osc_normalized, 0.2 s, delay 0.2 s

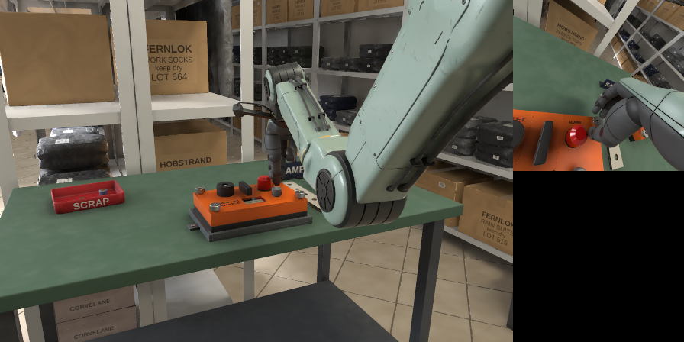R 768 -91 77, 0 0 -100, 91 -42 0, 28, tips 18 33 148, 31 80 150, 8 81 150, -13 48 75. Base. Camera -111 281 367, 90 -33 -28, -34 -94 0

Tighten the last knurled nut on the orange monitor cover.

[-0.049, 0.014, 0.209, 0.000, -0.002, 0.167, 0.15, 0.002, -0.048, 0.001, 0.001, 0.041, 0.000, 0.000, 0.041, 0.000, 0.000, 0.000, 0.000, 0.000, 0.000, 0.000]
